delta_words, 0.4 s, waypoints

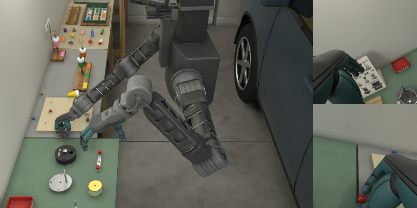R -427 1373 1344, -8 96 -26, -94 1 33, 11, tips 15 28 124, 15 65 125, 6 43 74, -10 40 66. L -129 837 800, 0 100 0, 99 0 15, 96, tips 15 12 123, 21 -106 124, 4 -106 125, -13 -107 122. Base. Camera 1389, 2 65 76, 100 -4 0

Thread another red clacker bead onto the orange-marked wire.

R down 1 near 1 tipaway 0 close 5t500505500i500496500m500500500r500500499 L right 0 B500500500
